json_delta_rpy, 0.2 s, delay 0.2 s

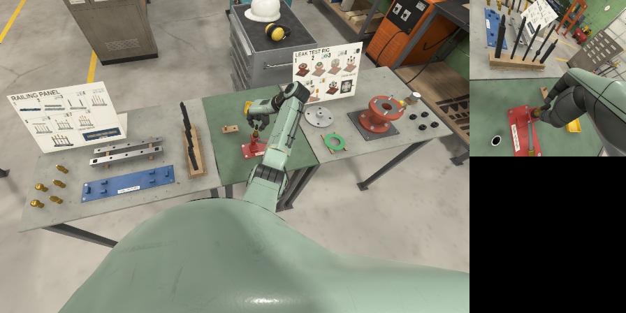R 656 -260 1059, 0 0 -100, 72 69 0, 9, tips 19 36 149, 21 75 150, 9 53 78, -13 50 71. Base. Camera 96 -17 1791, 50 -13 -86, -24 -97 0

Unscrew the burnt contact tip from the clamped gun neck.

{"arm": {"position": {"x": -0.4, "y": 0.0, "z": 0.5}, "rotation": {"roll": 0.2, "pitch": -0.3, "yaw": -16.2}, "grip": 0.07, "thumb": {"thumb_x": 0.1, "thumb_y": 1.1, "thumb_z": 0.0}, "middle": {"middle_x": 0.2, "middle_y": -1.3, "middle_z": 4.8}, "ring": {"ring_x": 0.0, "ring_y": 0.1, "ring_z": 1.0}}}
